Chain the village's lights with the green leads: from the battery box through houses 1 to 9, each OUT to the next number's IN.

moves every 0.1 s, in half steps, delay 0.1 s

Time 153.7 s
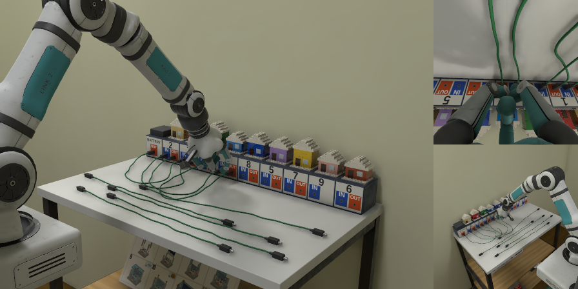C516 R500619595529585545487457589021t500514625i486509608m510515646r515481582l482494647e433507501

R464498486500466500500
R462498484500464500500
R457498481500460500500t500514474
R452496482500454500500
R443498478500446502500
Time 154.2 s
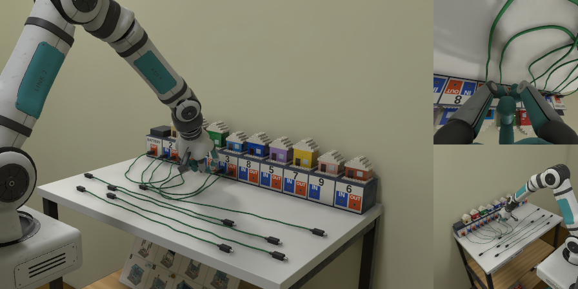C516 R487619591510585552455457578021t500514625i486509608m510515646r515481582l482494647e431503495

R435498477500438502500t500514476
R433498478500434500500
R431498476500434500500
R431500476500436500500
R433498478500438500500t500514474
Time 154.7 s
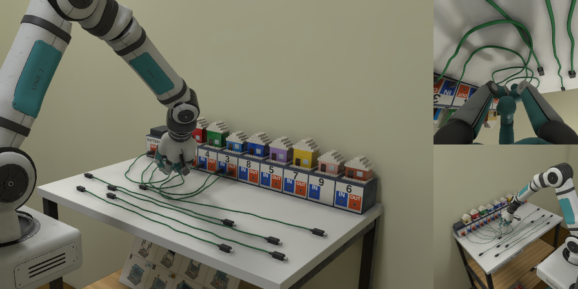C516 R468619585480585549419457541021t500513626i486509608m511515646r515481582l482494647e430501493

R439498481500442500500
R448498484500450502500
R460500489500464502500t500514476
R473500493500476500500
R487498495500488500500
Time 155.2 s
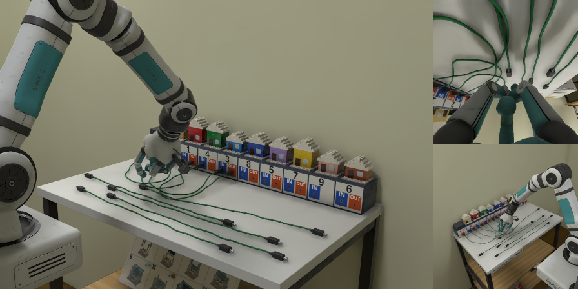C516 R456619582463585538410457508021t500513626i486508608m511515646r515481582l482494647e430502495

hold
Rt500514474
R502498498500500500500
hold
Rt500514476
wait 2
R498520498
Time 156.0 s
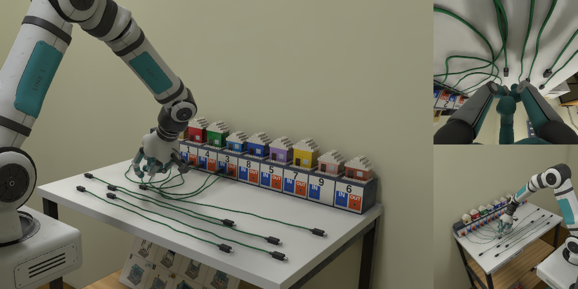C516 R455619582462585536410457505021t500514626i486509608m511515646r515481582l482494647e430502495

R494540501t500514474
R491546505
R491536507
R492520503t500514476
hold
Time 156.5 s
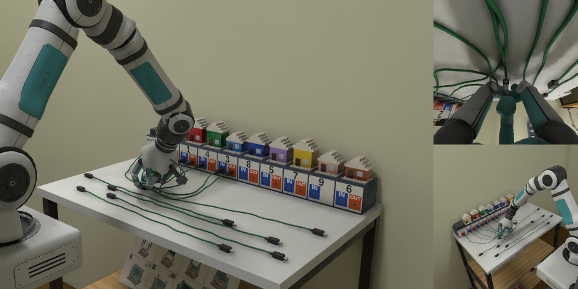C516 R453628583461585536410457505021t500514625i486508608m511515646r515481582l482494647e433506500

R500498498
hold
Rt500514474
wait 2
Rt500514476m490487493l516505493
Rm488483487l520506487
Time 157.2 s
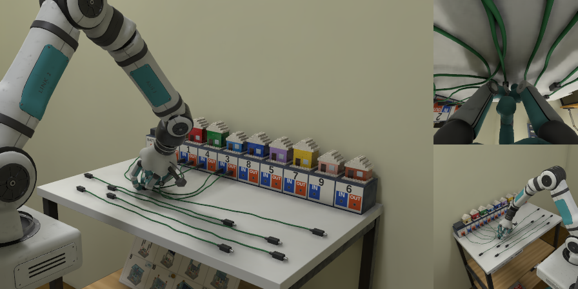C516 R453628583462585536410457505019t500513625i486508608m509512645r515481582l485495645e433506500

Rm488483486l520506486
Rm487484485l519508485
Rt500514474m485487485l518510485
Rm484487485l517511485
hold
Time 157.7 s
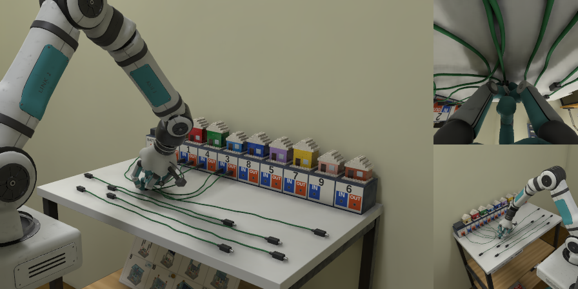C516 R453628583462585536410457505016t500514625i486508608m509506642r515481582l491494643e433506500

Rt500514476m484488486
hold
hold
R500480498500506500500
R500462498500514500500
R504450502500528500500
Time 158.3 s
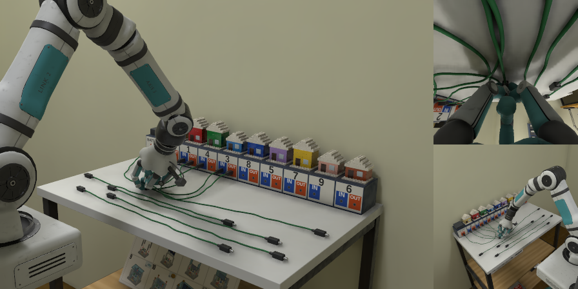C516 R453627583462585537410457506016t500513626i486509608m508506642r515481582l490494642e432505499

R513452507500542500500
R533468520502554500500
R550488532502560502500
R559498539502562502500
R559498541502562500500
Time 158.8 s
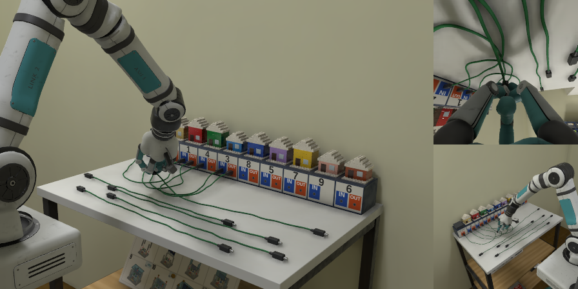C516 R461618589482584551422456545016t500514626i486509608m508506642r515481582l490494642e427501494

R557498540502560500500
R553500538502558500500
R546500535502552500500
R540500530502544500500
R535498524502536498500
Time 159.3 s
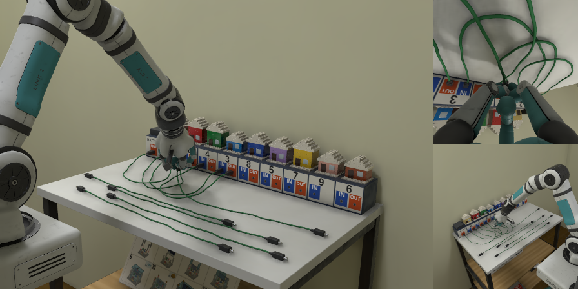C516 R476619600510584554455456577016t500514625i486508608m508506642r515481582l490494642e428503499

R531498521500532498500
R526498519500530500500
R524500519502528500500
R524508519502526500500
R526512519502526500500
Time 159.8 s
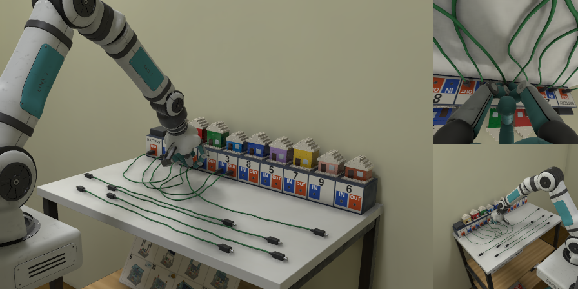C516 R484619607525583549478455587016t500513626i486508608m508506642r515481582l490494642e429507505

R524516517500524500500
R520516514500520500500
R515514510500516500500
R511510507500512500500
hold
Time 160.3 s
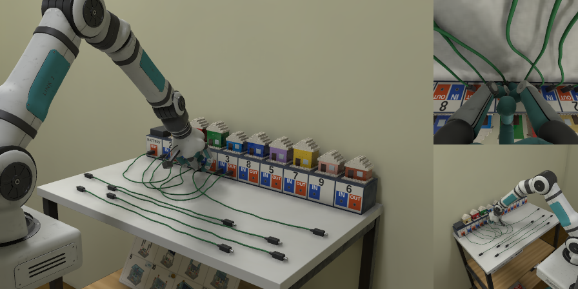C516 R490624611533584544494456589016t500514626i486509608m508506642r515481582l490494642e430511511

hold
R502498498
R502498498
hold
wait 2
R507496505
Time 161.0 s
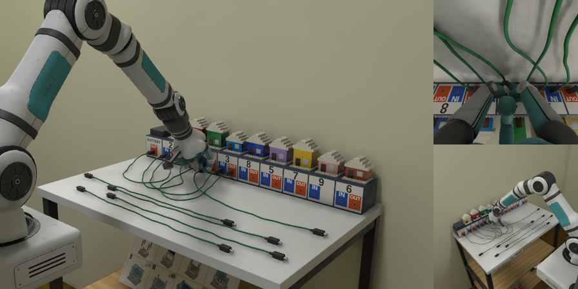C516 R490624611534584543495456589016t500514626i486509608m508506642r515481582l490494642e430512511

R514494513
R514496513
R511496509502500500500
R509498507
R509498509
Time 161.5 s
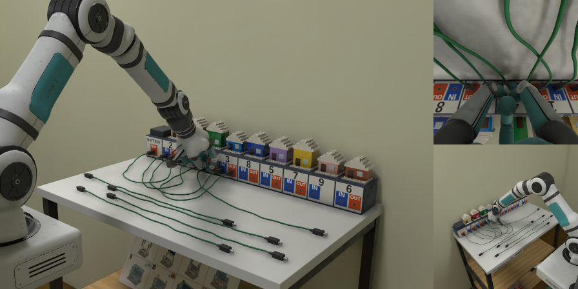C516 R493624614534583544495455589016t500514626i486508608m508506642r515481582l490494642e432514513

R509498511
R509498511
R512498513
R514500514
hold
